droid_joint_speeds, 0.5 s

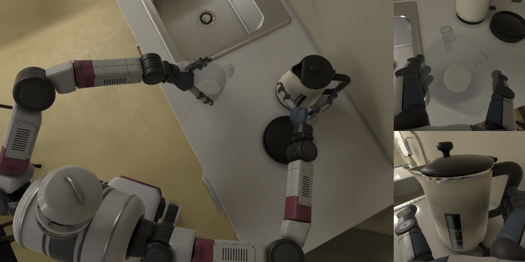R joints -43 99 -130 90 24 1 -19, 745 -543 131, 98 11 -17, 11 -99 0, 126, tips 0 -92 134, 23 91 135, 0 90 135, -23 90 136. L joints 139 -3 56 73 -37 -25 79, 671 -206 116, 31 -65 -70, -90 -44 0, 123, tips 0 76 145, 23 -73 147, 0 -64 147, -23 -62 147. Torso joints 126. Camera 288 -296 1135, 20 6 -98, 31 -95 0

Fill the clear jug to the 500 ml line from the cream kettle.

[-0.10, 0.08, -0.06, -0.35, 0.19, -0.69, -0.17, 0.00, 0.000, 0.000, 0.000, 0.000, 0.000, 0.000, 0.000, 0.000, 0.000, 0.000, 0.000, 0.000, 0.03, 0.00, 0.00, 0.01, 0.01, 0.00, 0.01, 0.10, 0.000, -0.016, 0.005, 0.000, 0.010, 0.002, 0.000, 0.002, 0.001, 0.000, 0.000, 0.001, -0.005]
